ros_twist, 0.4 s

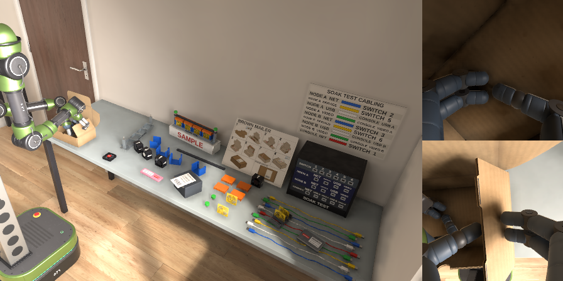R 473 -89 107, 34 3 -94, 8 -100 0, 22, tips 0 -20 129, 12 18 130, -12 21 130. L 476 26 0, 26 -6 -96, -66 -74 -13, 4, tips 0 8 124, 12 -13 130, -12 -11 126. Base. Camera -584 -1607 1143, 74 41 -54, 52 -85 7

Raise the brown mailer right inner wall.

right_twist: {linear: {x: 0.000, y: -0.044, z: 0.066}, angular: {x: 0.00, y: 0.00, z: 0.00}}
right_gripper: {position: 0.028}
right_thumb: {thumb_x: 0.000, thumb_y: -0.004, thumb_z: -0.002}
right_index: {index_x: 0.000, index_y: 0.007, index_z: -0.001}
right_middle: {middle_x: 0.000, middle_y: 0.000, middle_z: 0.000}
left_twist: {linear: {x: 0.000, y: 0.000, z: 0.000}, angular: {x: 0.00, y: 0.00, z: 0.00}}
left_gripper: {position: 0.009}
left_thumb: {thumb_x: 0.000, thumb_y: -0.002, thumb_z: 0.000}
left_index: {index_x: 0.000, index_y: 0.003, index_z: 0.000}
left_middle: {middle_x: 0.000, middle_y: 0.000, middle_z: 0.000}
cmd_vel: {linear: {x: 0.000, y: 0.000}, angular: {z: 0.000}}
